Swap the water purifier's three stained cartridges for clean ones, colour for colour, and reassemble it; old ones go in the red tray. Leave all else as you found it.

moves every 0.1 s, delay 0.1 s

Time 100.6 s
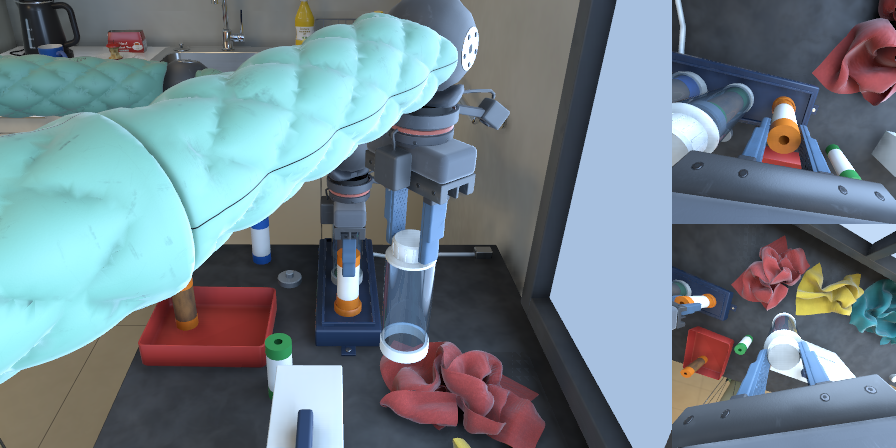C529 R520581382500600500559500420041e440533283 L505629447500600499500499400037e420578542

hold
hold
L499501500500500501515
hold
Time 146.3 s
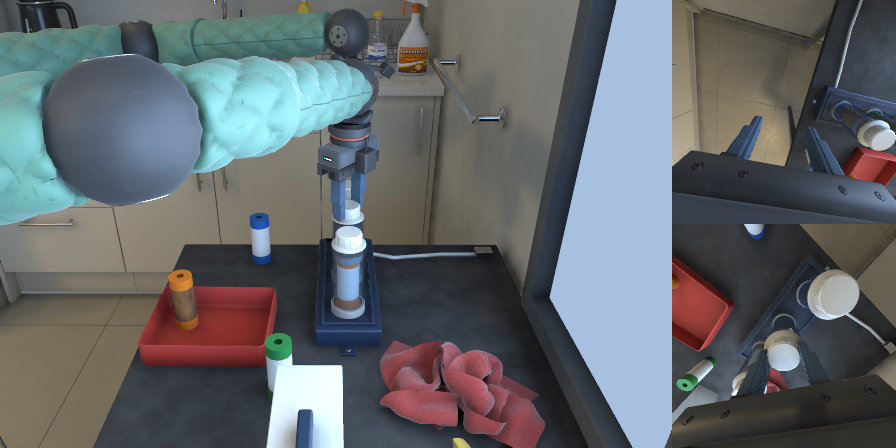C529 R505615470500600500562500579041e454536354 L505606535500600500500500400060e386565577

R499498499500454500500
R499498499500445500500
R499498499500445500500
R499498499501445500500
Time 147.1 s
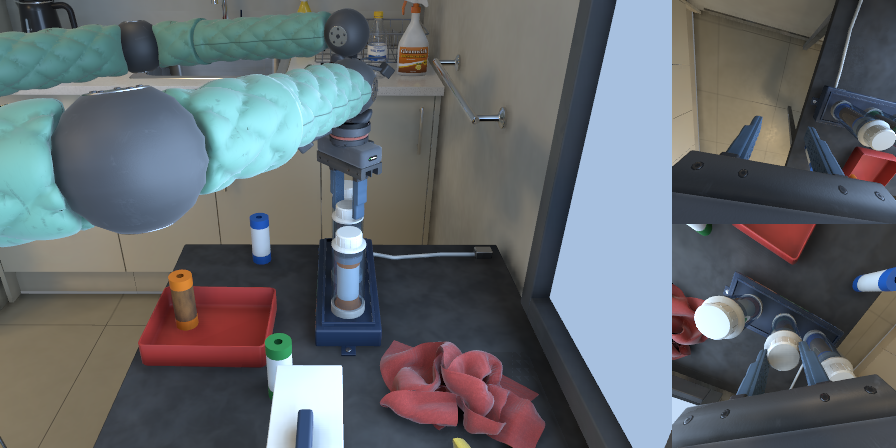C529 R505615470500600500427500568041e455541353 L505606535500600500500500400060e386565577

R499498499500445501500
R499498499500444501500e500511510
R499498499500445501500
R499498499500445501500
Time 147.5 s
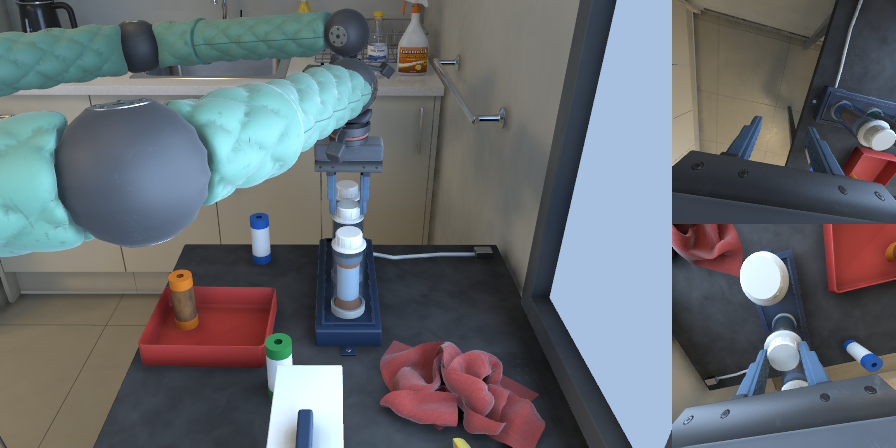C529 R505615470500600500400500492041e456544353 L505606535500600500500500400060e386565577

R499498499500445501500
R499498499500445501500
R499498499500445501500
R499498499500445501500
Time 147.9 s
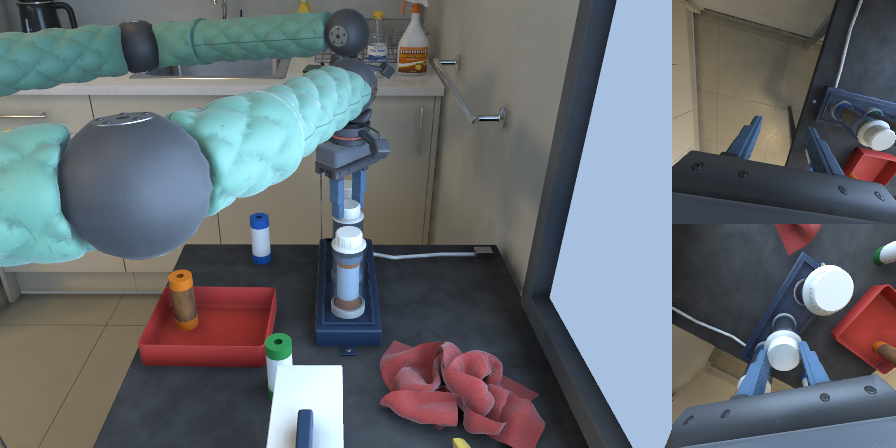C529 R505615470500600500439500421041e456546352 L505606535500600500500500400060e386565577

R499498499500445501500
R499498499500445500500e500507511
R499498499500444500500
R499498499500445500500
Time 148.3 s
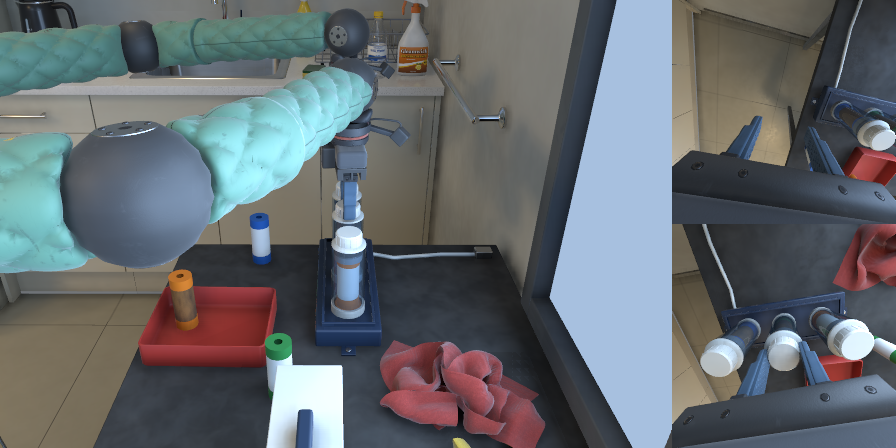C529 R505614470500600500517500402041e456548352 L505606535500600500500500400060e386565577

R499498499500448500510
R499498499500469500509
R499498499500489500500
hold
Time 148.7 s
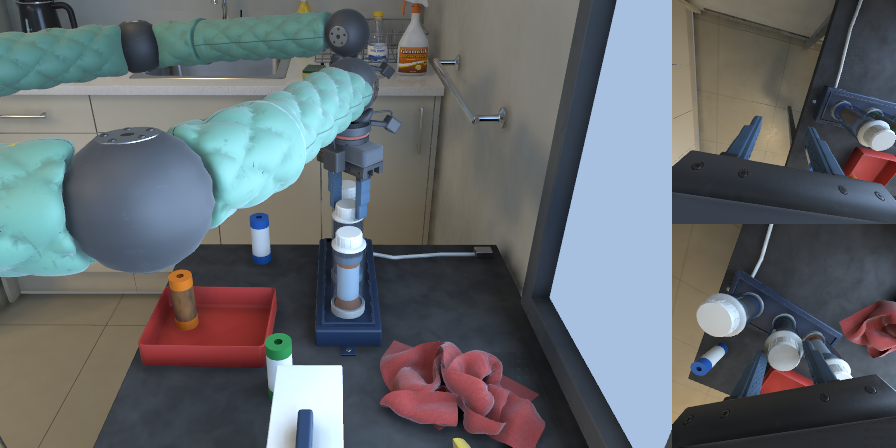C529 R505614470500600500570500429051e456549352 L505606535500600500500500400060e386565577

R499499499500504500500
R499499499500524500500
R498499499500544500500
R498498498500553500500
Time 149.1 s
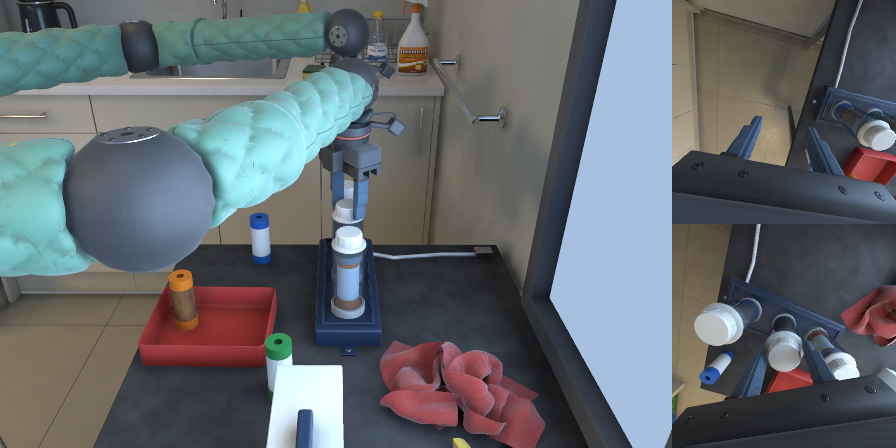C529 R505615470500600500551500414050e456549352 L505606535500600500500500400060e386565577

R499498498500555500500
R499498499500555500500e499500510
R499498499500555500500
R499497499500556500500
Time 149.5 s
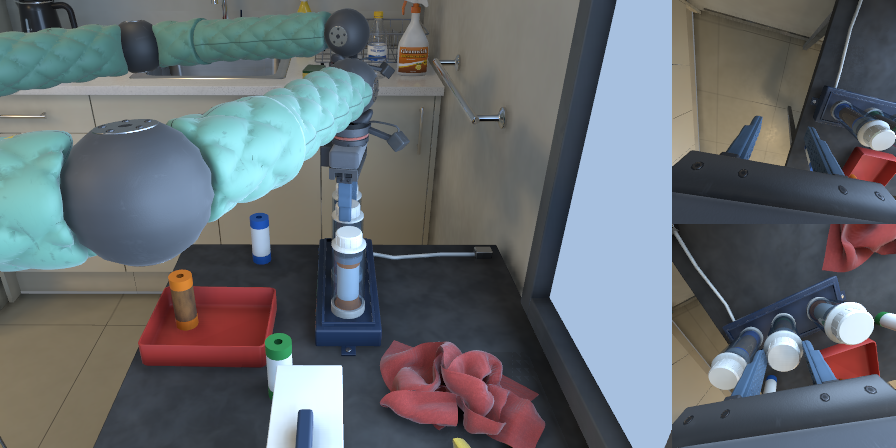C529 R505615470499600500471500404050e456548352 L505606535500600500500500400060e386565577

R499498499500554500500
R499498499500555500500
R499499499500555500500
R499499499500556500500
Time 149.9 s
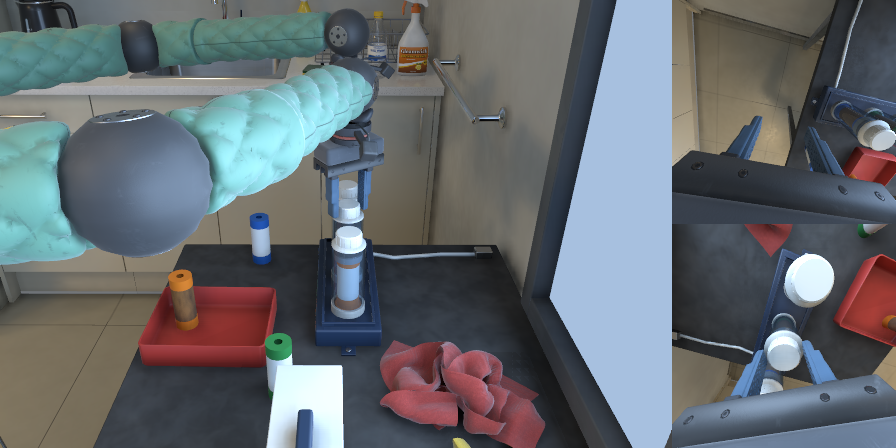C529 R505614470499600500410500457050e456546352 L505606535500600500500500400060e386565577

R499498499500555500500e499498512
R499498499500555500500
R499497499500555500500
R498498499500555500500
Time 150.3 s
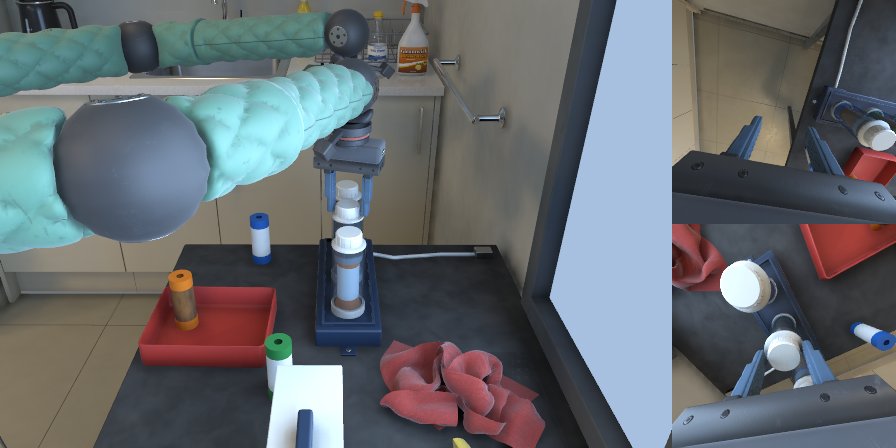C529 R505615470499600500404499528050e456543353 L505606535500600500500500400060e386565577

R499498498499555500500
R499499498499554500500
R499498499500554499500
R499498499500555499500
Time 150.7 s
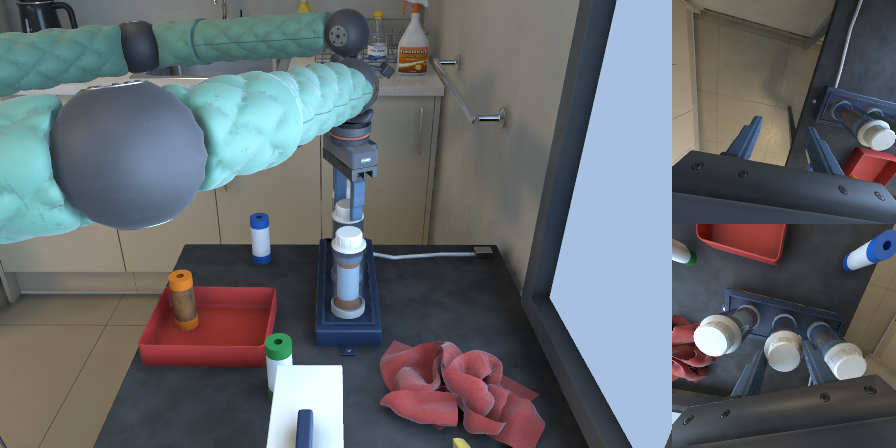C529 R505615470499600500466500594050e455540353 L505606535500600500500500400060e386565577

R499498499500555500500e499498513
R499498499500555500500
R499498499500550500500
R499499498500532500500
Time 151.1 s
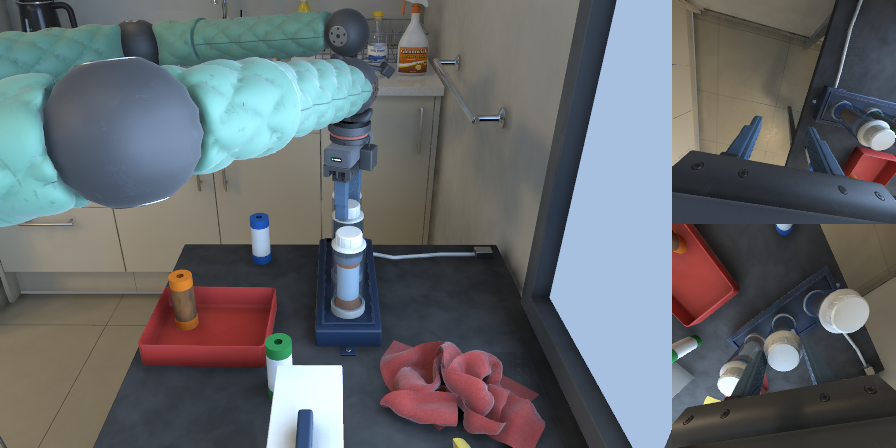C529 R505614470500600500546500589050e455536354 L505606535500600500500500400060e386565577

R499498499500511500500
hold
R499498499500500500460
R499498498500500500460
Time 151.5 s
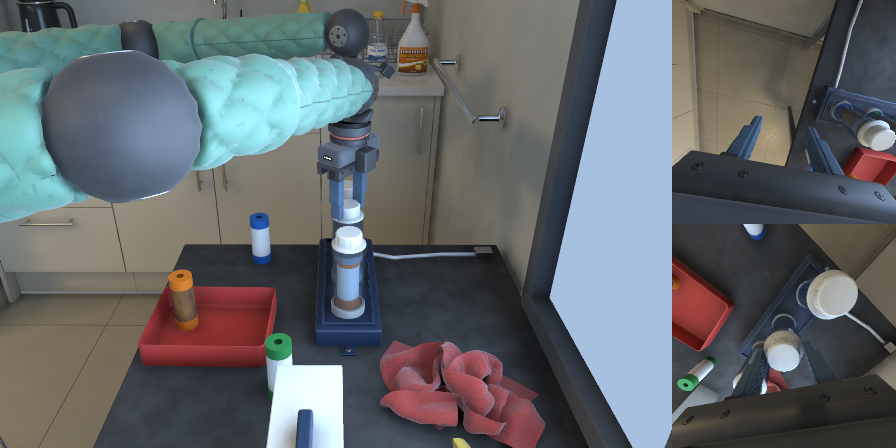C529 R505615470500600500562500578050e454535355 L505606535500600500500500400060e386565577

R499498499500500500460
R499498499500499500490
R499498499500496500490
R499498499500477500490
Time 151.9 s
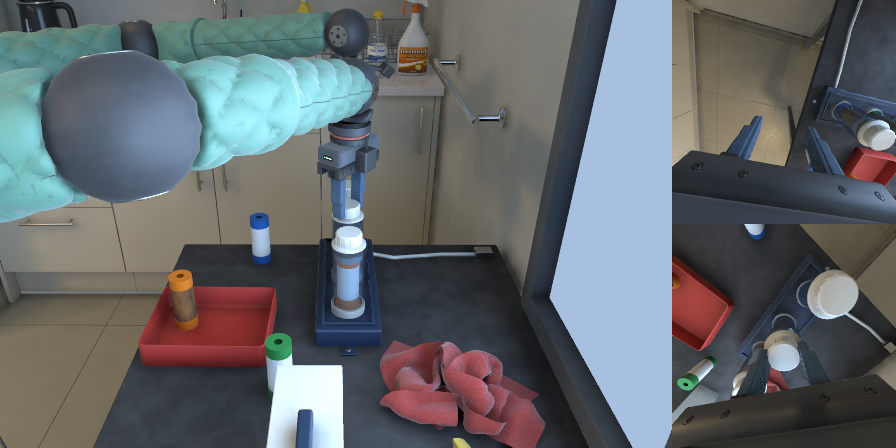C529 R505615470499600500561501579041e454535355 L505606535500600500500500400060e386565577

R499498499500456500500
R499498499501446500500
R499498499501445500500
R499498499501446500500
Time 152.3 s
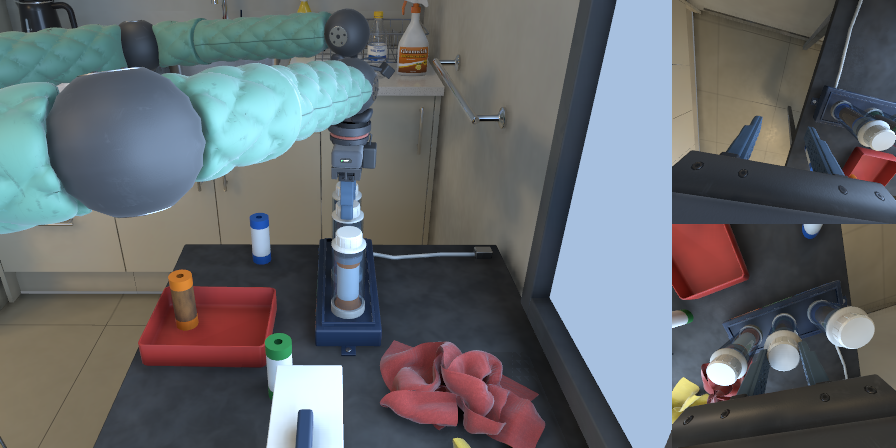C529 R505614470500600499501501600041e455538354 L505606535500600500500500400060e386565577

R499498499501446500500
R499498499501445500500
R499498499501445501500e501513510
R499498499500444501500
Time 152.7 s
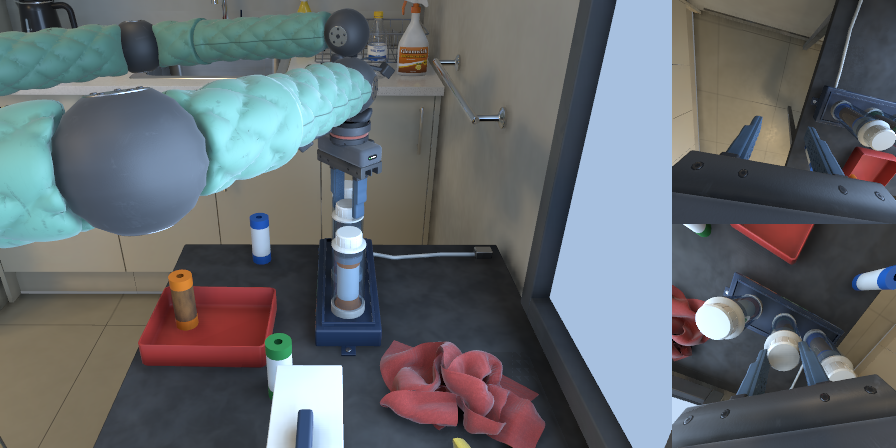C529 R505614470500600500427500568041e455541353 L505606535500600500500500400060e386565577

R499498499501446500500
R499498499501446501500
R499498499500444501500
R499498499500445501500
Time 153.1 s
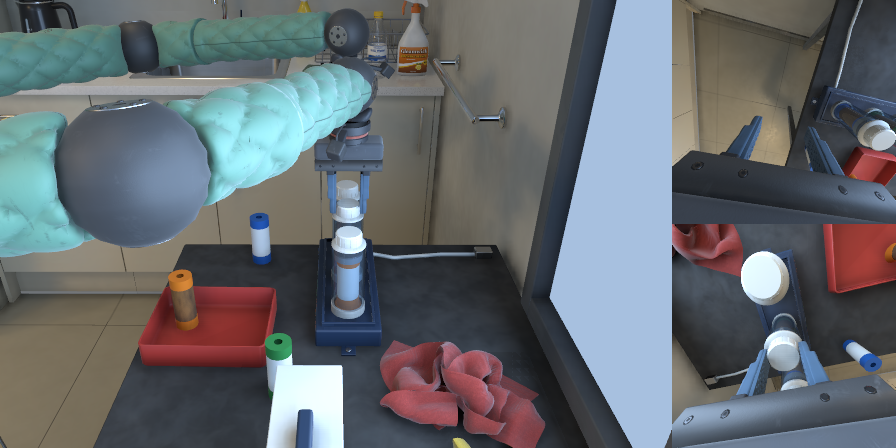C529 R505614470500600500400500492041e456544353 L505606535500600500500500400060e386565577

R499498499500445501500
R499498499500444501500
R499498498500446501500e500509510
R499498498500446501500
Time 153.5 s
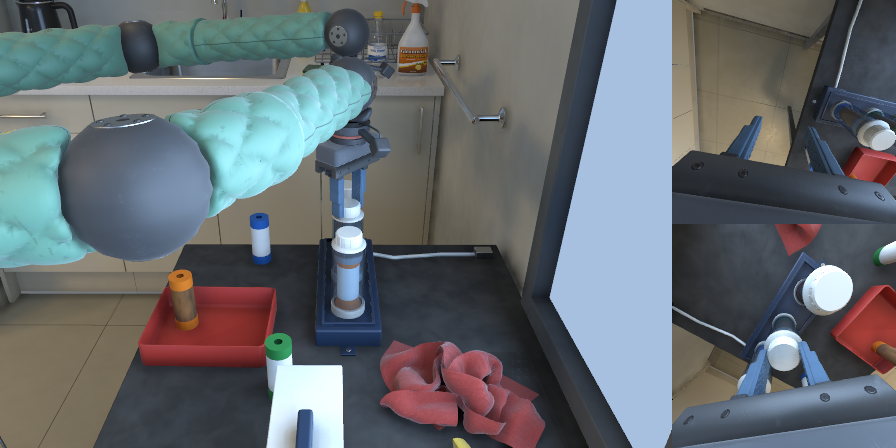C529 R505614470500600500439500421041e456547352 L505606535500600500500500400060e386565577

R499498499500444501500
R499498499500445500500
R499498499500444500500
R499498499500446500500
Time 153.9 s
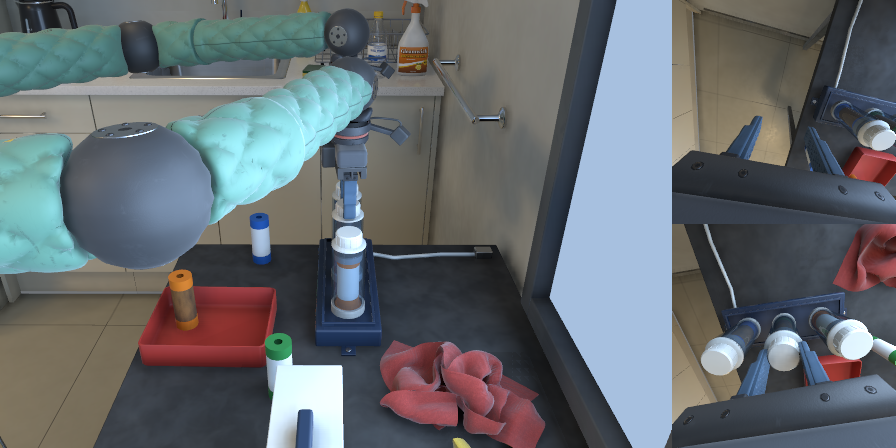C529 R505614470500600500519500402041e456548352 L505606535500600500500500400060e386565577

R499498499500450500500
R499498499500468500500
hold
hold
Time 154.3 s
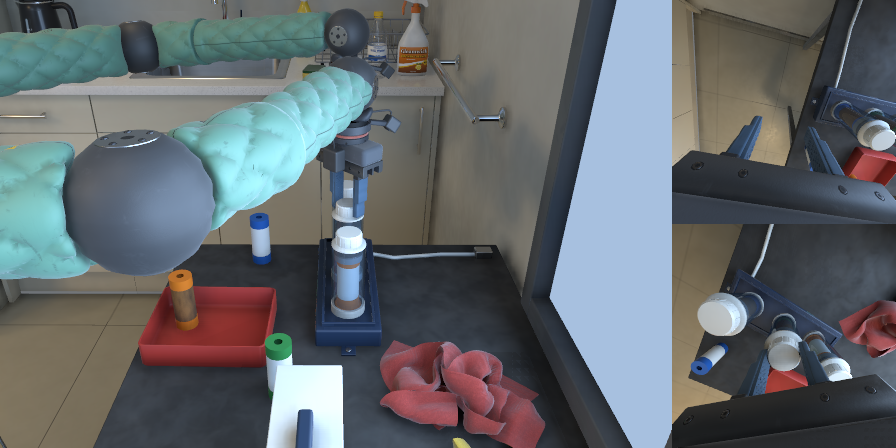C529 R505614470500600500570500429041e456550352 L505606535500600500500500400060e386565577

hold
R499498499500500500510
hold
hold
hold
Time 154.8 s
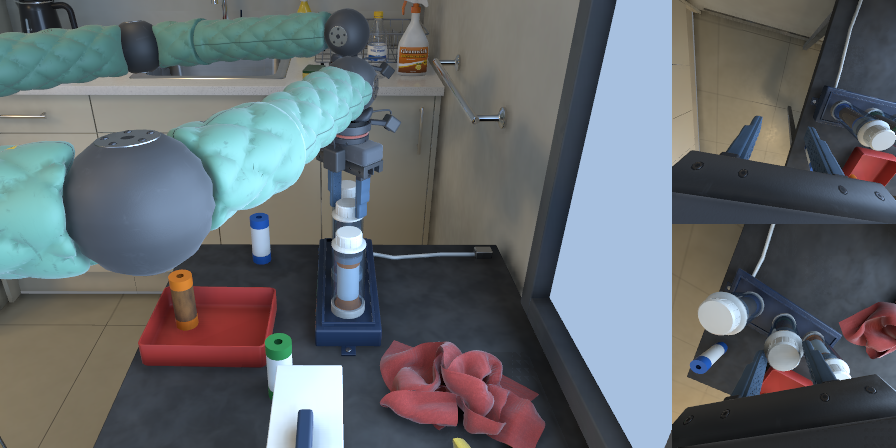C529 R505614470500600500570500429051e456550352 L505606535500600500500500400060e386565577

R499498499500513500500
R499498499500535500500e499500510
R499498499500549500500
R499498499500554500500
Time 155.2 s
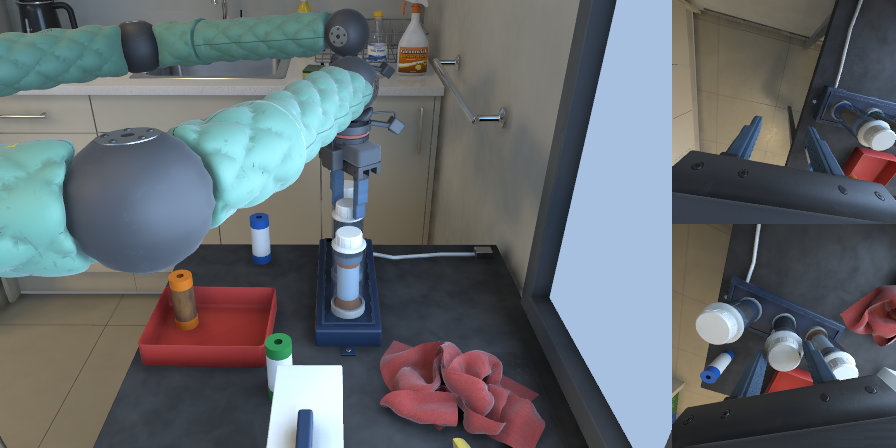C529 R505614470500600500551500414051e456549352 L505606535500600500500500400060e386565577

R499499499500555500500
R499498499500555500500
R499498499500555500500
R499498498500555500500
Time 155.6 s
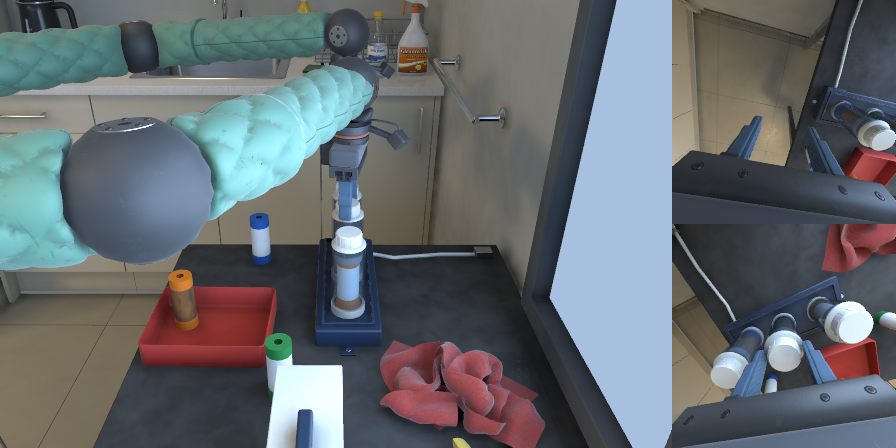C529 R505614470499600500471500404051e456547352 L505606535500600500500500400060e386565577

R498498498500555500500
R498498499500555500500
R499499499500555500500e499498511
R499499499500555500500
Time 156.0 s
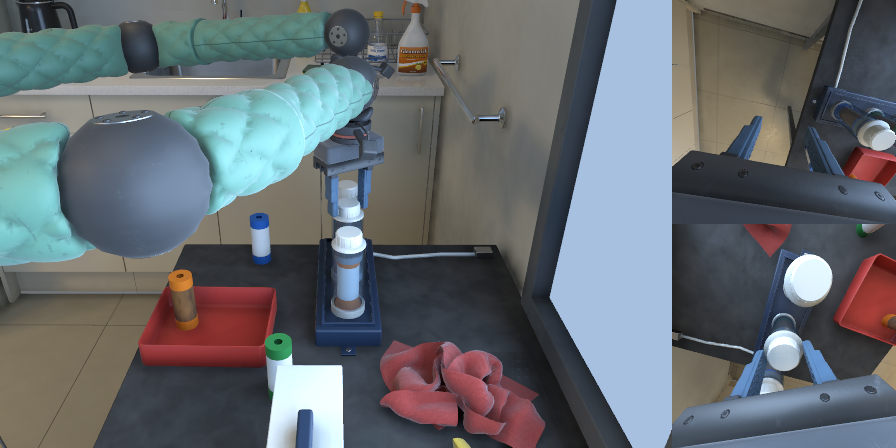C529 R505614470499600500410500457051e456546352 L505606535500600500500500400060e386565577

R499497499500555499500
R499498499499554500500
R499498499500554500500
R499498499500554500500
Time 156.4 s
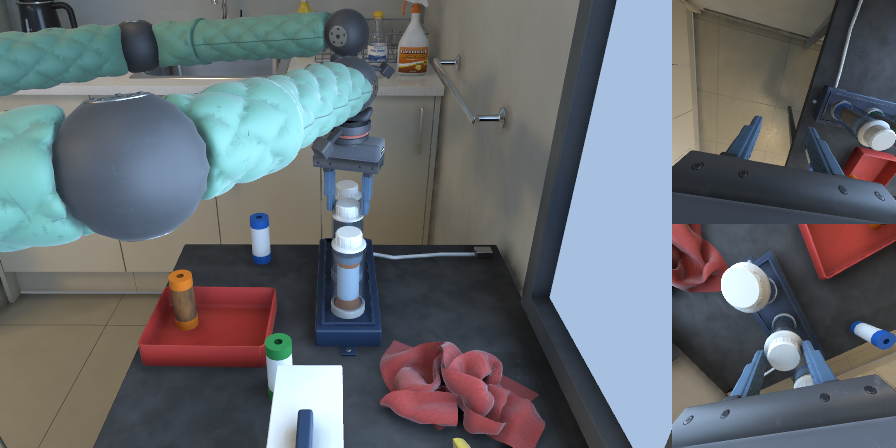C529 R505614470500600500408500539051e456542353 L505606535500600500500500400060e386565577

R499498498500555500500
R499499499500555500500
R499498499500555500500
R499497499500555500500
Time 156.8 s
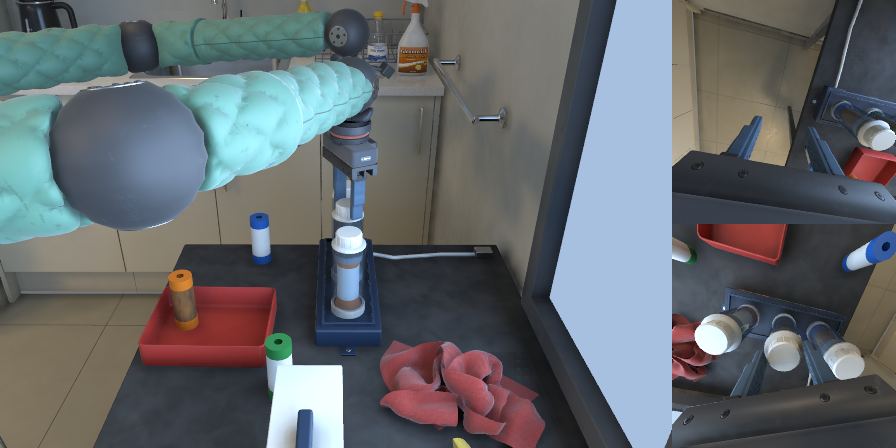C529 R505614470499600500466500594051e455540353 L505606535500600500500500400060e386565577

R499498498500555500500e498495511
R499499498499554500500
R499498499499543500500
R499498499500521500500
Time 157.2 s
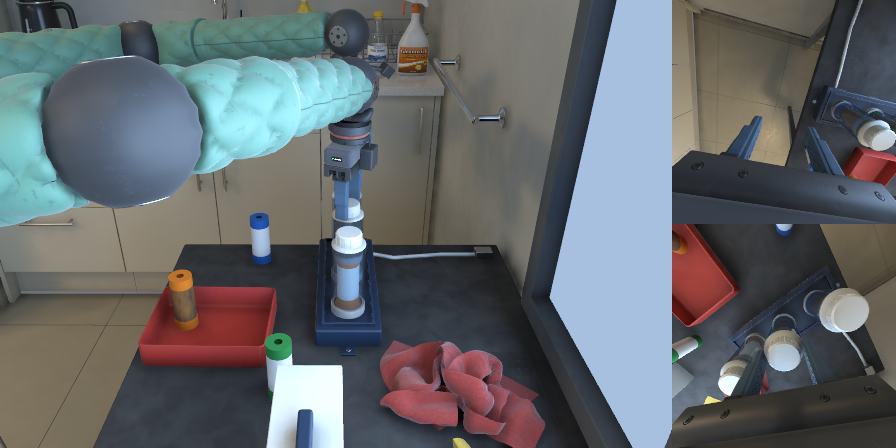C529 R505614470499600500547500589051e454535354 L505606535500600500500500400060e386565577

hold
hold
R499498499500499500460
R498498499500500499460
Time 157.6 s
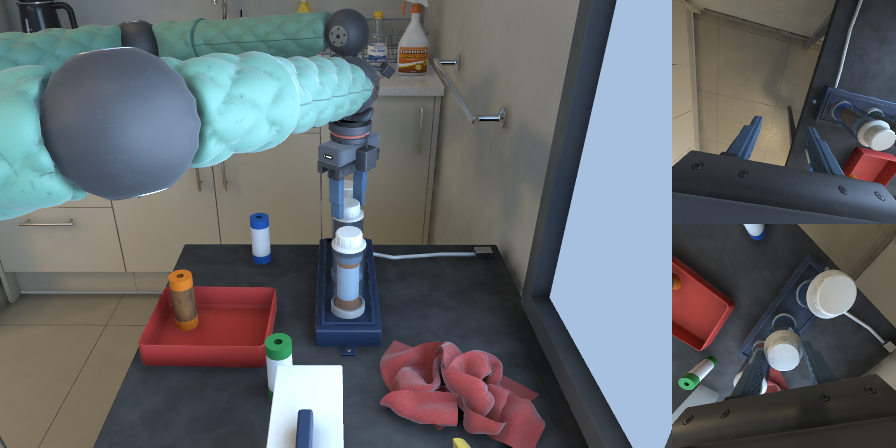C529 R505614470499600500562501578051e454534355 L505606535500600500500500400060e386565577

R498498499500500499460
R499498499500500500460
R499498499500500500490
R499498499500500500490
R499498499500487500490
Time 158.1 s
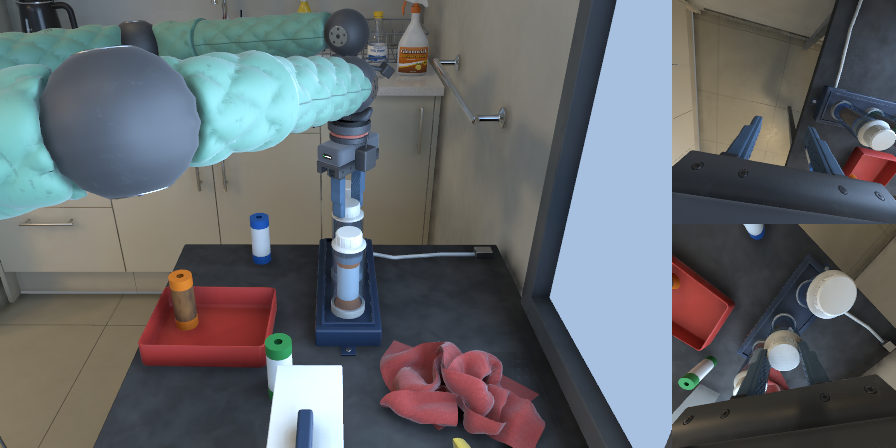C529 R505614470500600500562500578041e454534355 L505606535500600500500500400060e386565577

R499498499500465500500
R499498499500451500500
R499498499500447500500
R499498499500444500500
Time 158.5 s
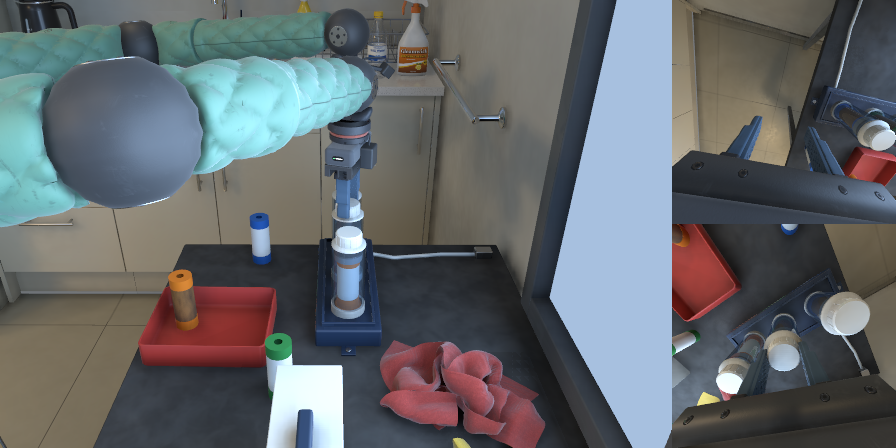C529 R505614470500600500523500597041e455536354 L505606535500600500500500400060e386565577

R499498499500445501500
R499498499500445501500
R499498499500445500500
R499498499501446500500
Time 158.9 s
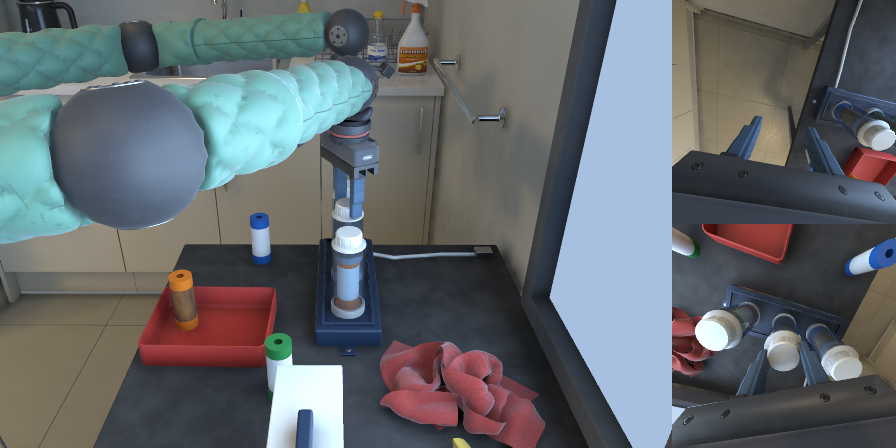C529 R505614470500600499451500587041e455541353 L505606535500600500500500400060e386565577

R499498499501444500500
R499498499501445500500
R499498499501445501500
R499498499500445501500e500511510
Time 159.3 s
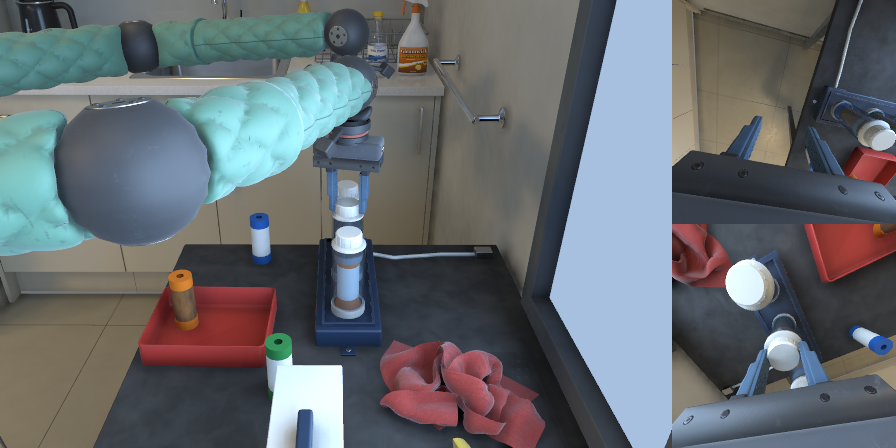C529 R505614470500600500401500513041e456544352 L505606535500600500500500400060e386565577

R499498499500446501500
R499498499500446501500
R499498499500445501500
R499498499500445501500
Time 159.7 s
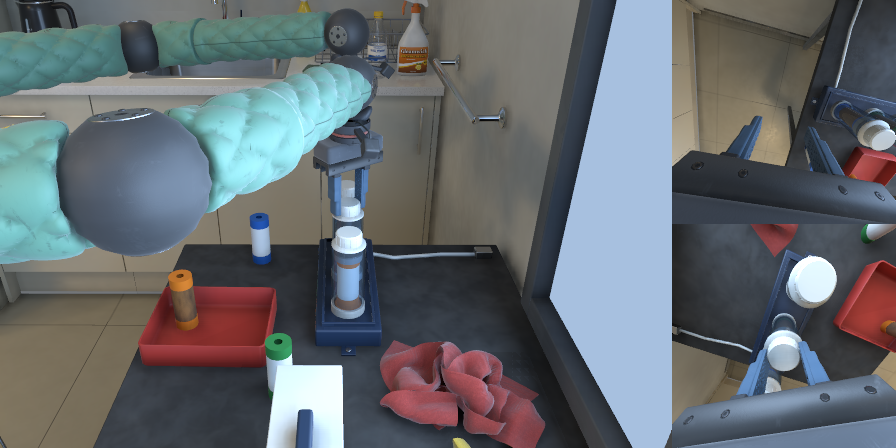C529 R505614470500600500424500435041e456546352 L505606535500600500500500400060e386565577

R499498499500445501500
R499498499500444500500
R499498499500446500500e499506509
R499498499500445500500
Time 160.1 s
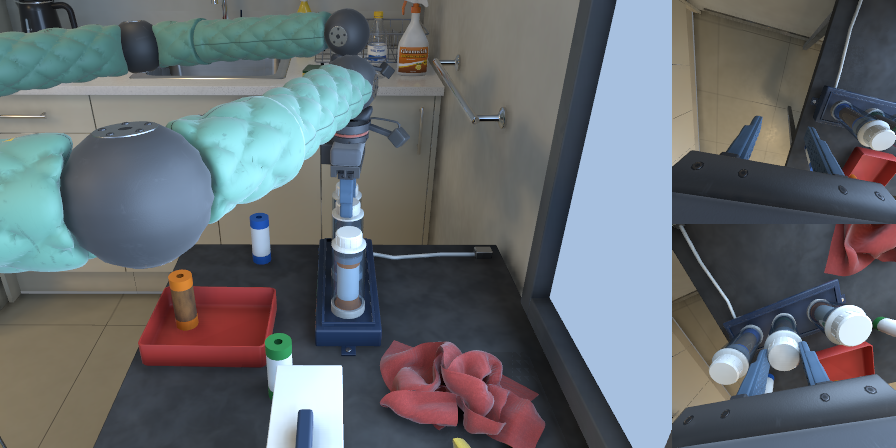C529 R505613470500600500497500400041e456548352 L505606535500600500500500400060e386565577

R499498499500445500500
R499498499500457500500
R499498499500479500500
R499497499
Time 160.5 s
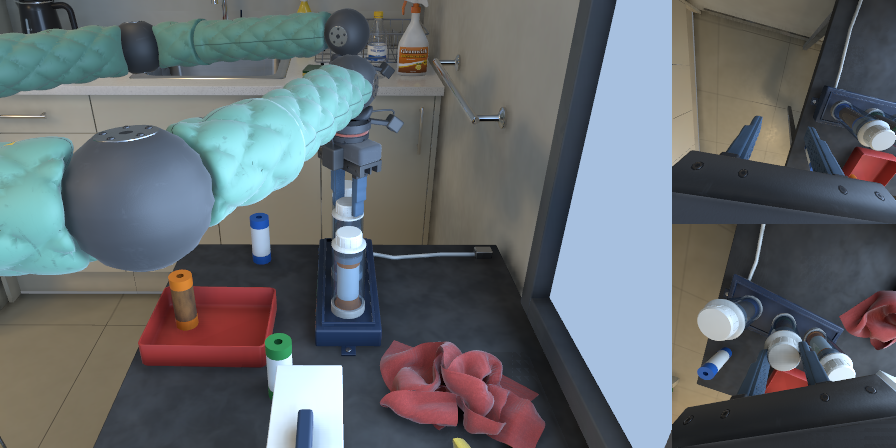C529 R505613470500600500567500425041e456549352 L505606535500600500500500400060e386565577

R499494499
R498493499
hold
R499497499
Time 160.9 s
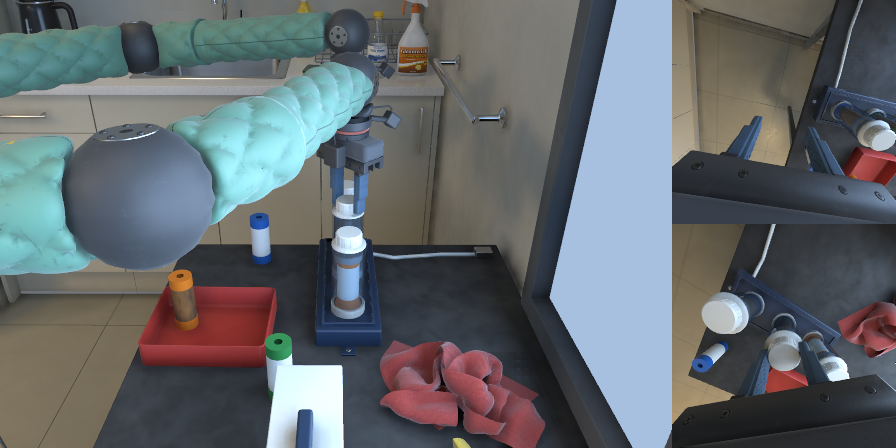C529 R505612470500600500570500429041e456548352 L505606535500600500500500400060e386565577

hold
hold
R499492499
R499484499
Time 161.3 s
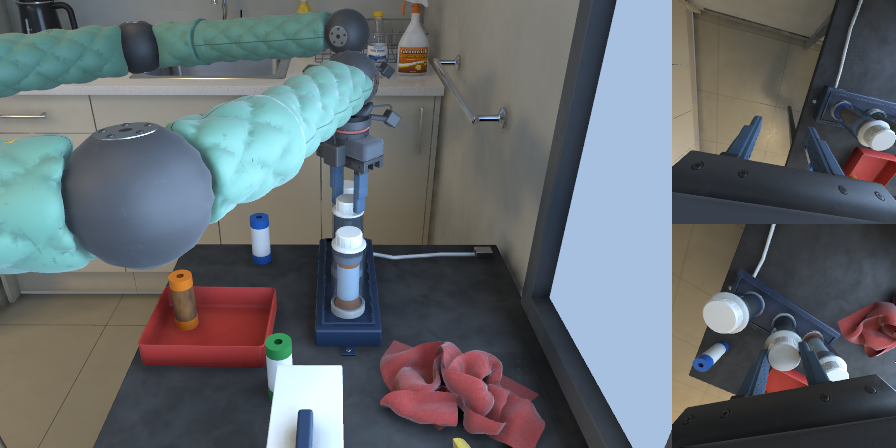C529 R505612470500600500570500429041e456548352 L505606535500600500500500400060e386565577

R499471498
R499461498
R499454499
R499452499 L499498498
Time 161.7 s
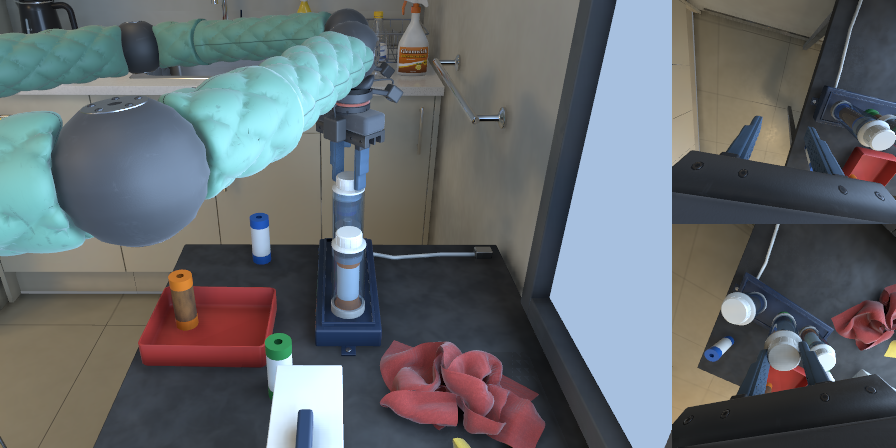C529 R505601470500600500570500429041e456543352 L505606535500600500500500400060e386565577

R499452497 L499498493
R500454493 L499498486
R500462485500501500500 L499498474
R502472476 L499498464e518503487
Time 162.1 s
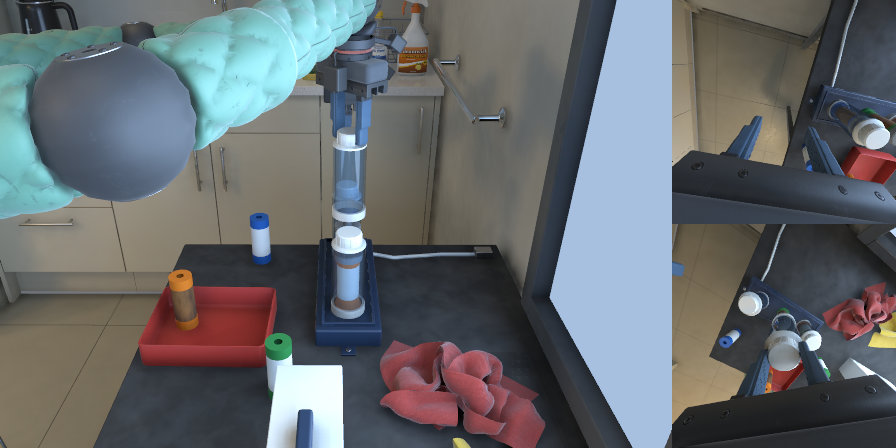C529 R505581469500600500570500429041e454533351 L505606532500600500500500400060e387565576

R504482463500502500500 L499499455e522503484
R505488453500503500500 L499499450e524504482
R506495448500503500500 L499500447e524506481
R506497447500503500500 L500498448e524505480
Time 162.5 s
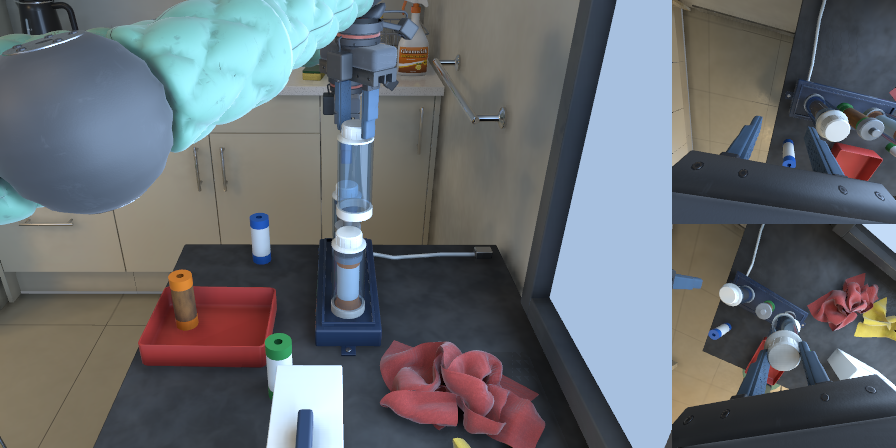C529 R507573451500600500568500426041e454529338 L505606511500600500500500400060e393566572

R505499448500504500500 L499498450e527505477
R505500447500504500500 L499499449e528506475
R506502446500503501500 L498499449e528506474
R506503447500503501500e494507467 L499499451e525505474
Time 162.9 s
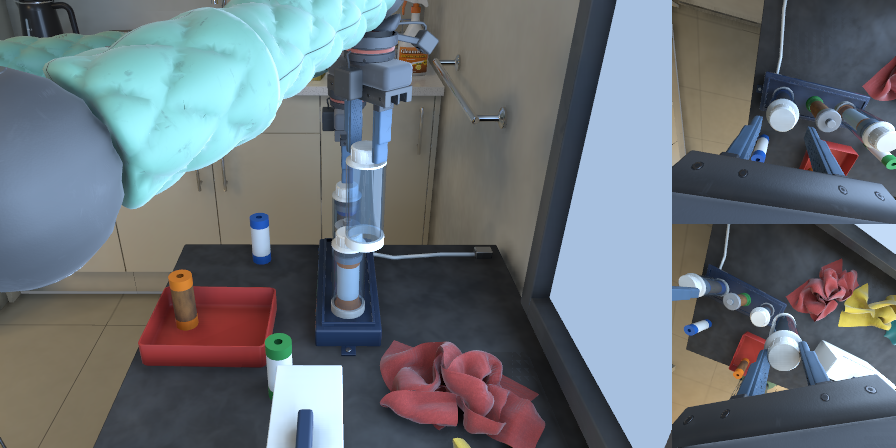C529 R510573428500600500564500423041e451530318 L505607489500600500500500400060e402566564

R506503448500503500500 L499500457
R506503448500503500500 L499501466
R505505447500504500500 L498505478
R505504449500504500500 L499509487
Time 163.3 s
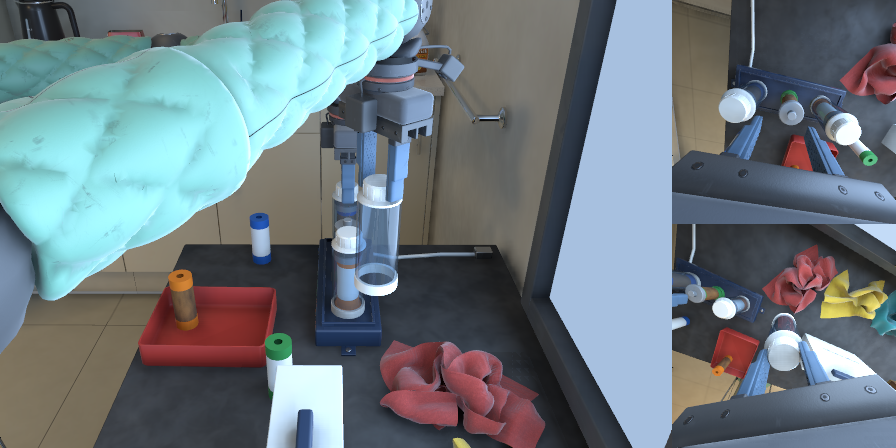C529 R513576405499600500560501420041e447532300 L505607472500600500500500400060e410568556

R506503448499503500500e489506471 L499511494
R506504447499503500500 L499511498
R506503447500503500500
R506504447500503500500 L499501499
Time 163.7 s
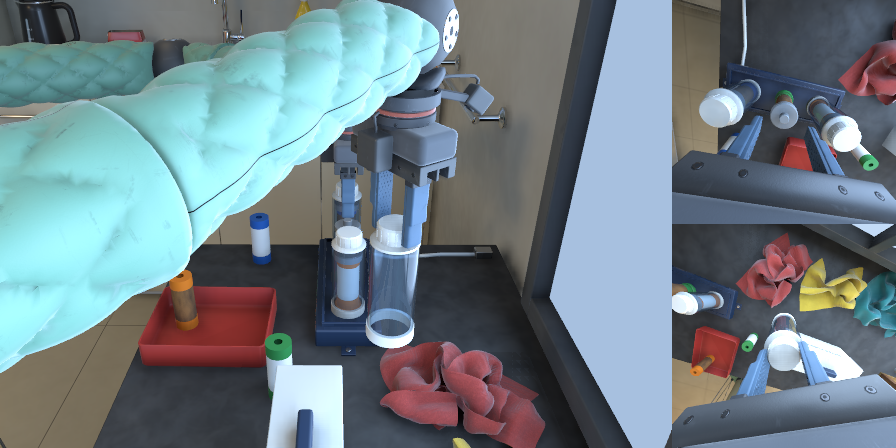C529 R516578382500600500556500417041e440533283 L505613470500600500500500400060e411570554

R505503452500503500500 L499498499
R504503459500503500500
R503502470e494505489
R501501482500501500500
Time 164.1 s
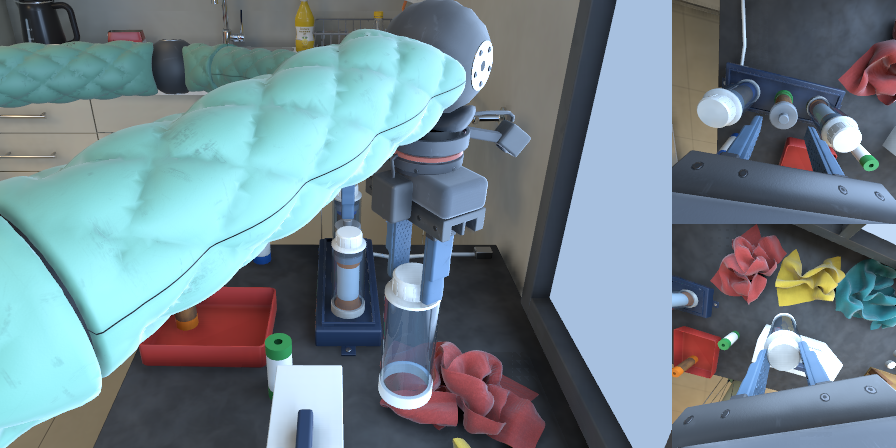C529 R518580364499600500552500415041e433537270 L505613469500600500500500400060e411571554

R500499493
hold
R499498501
hold
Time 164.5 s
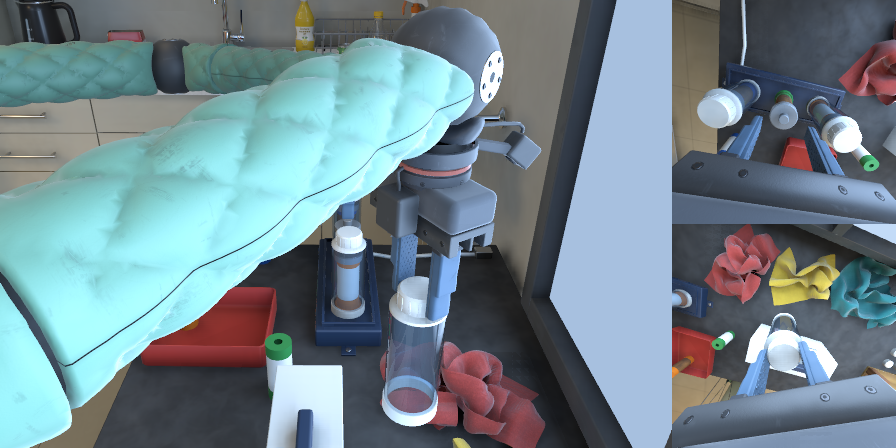C529 R519581359499600500551501414041e431537267 L505613469500600500500500400060e411570554

hold
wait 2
R498497502 L498499502
hold
R499498501
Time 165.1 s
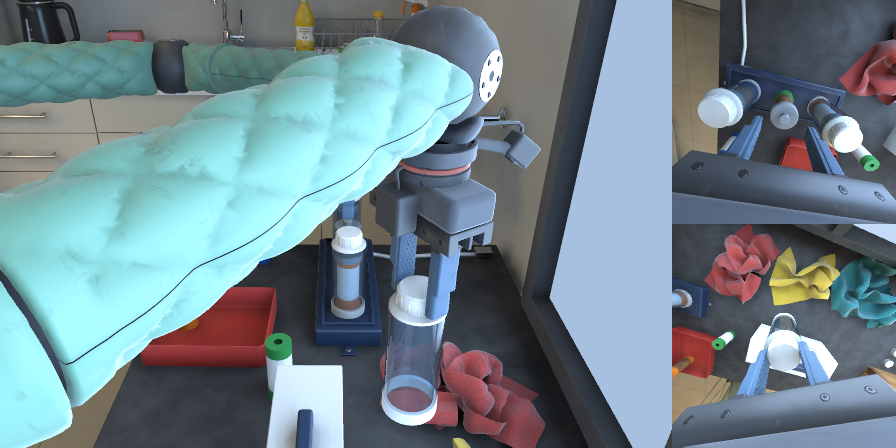C529 R519580360499600500551501414041e431537267 L505613470500600500500500400060e411570554

L499498500
hold
L500501499
L500506499
L500513499
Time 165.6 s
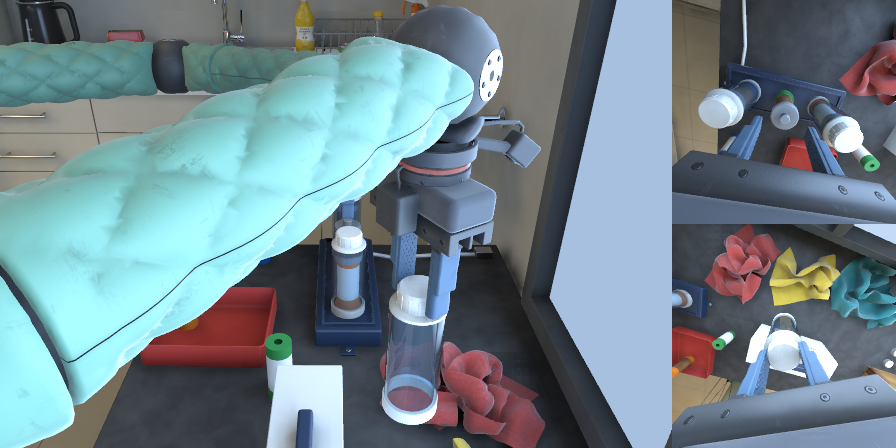C529 R519581360499600500551501414041e431537268 L505613470500600500500500400060e411571554

L500519500
L499520500
L499514500e504508494
L499508500e505504494
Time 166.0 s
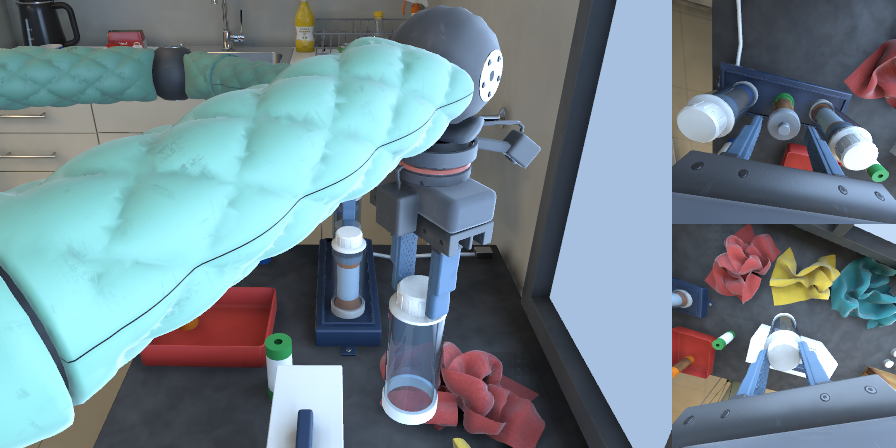C529 R519581360499600500551501414041e431537268 L505621469500600500500500400060e411574554

L499502500
hold
L499498500500500500460
L499499501500500500460
